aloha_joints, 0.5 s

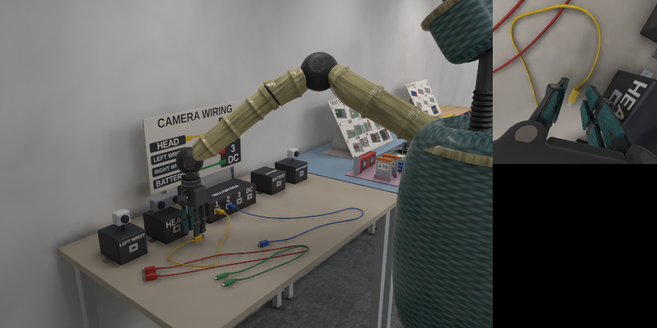R joints 121 -4 35 78 -34 -53 131, 824 115 877, 0 1 -100, 100 8 0, 33. Torso joints 576. Base. Camera -122 969 1485, 61 -73 -30, -77 -63 -3
[2.120, -0.076, 0.610, 1.355, -0.592, -0.932, 2.278, 0.30, 0.576, 0.000, 0.000, 0.000]

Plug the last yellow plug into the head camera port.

[2.122, -0.077, 0.611, 1.354, -0.590, -0.935, 2.277, 0.30, 0.576, 0.000, 0.000, 0.000]
